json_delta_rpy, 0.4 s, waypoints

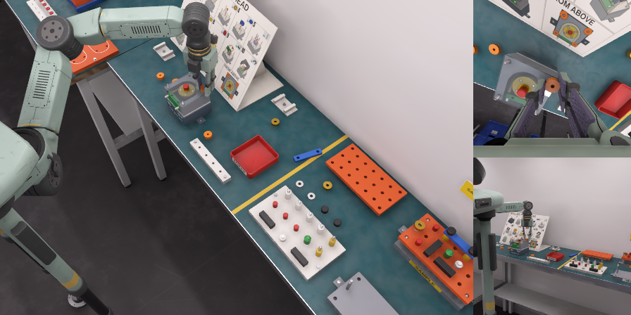R 744 -128 118, 0 0 -100, 15 -99 0, 23. Base. Camera 44 -779 1144, 44 34 -83, 58 -81 -3

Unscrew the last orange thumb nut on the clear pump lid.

{"arm": {"position": {"x": 0.3, "y": -0.9, "z": 0.0}, "rotation": {"roll": 0.0, "pitch": 0.0, "yaw": 50.0}, "grip": 0.12}, "base": {"forward": 0.0, "left": -0.1, "turn_left": 0.0}}
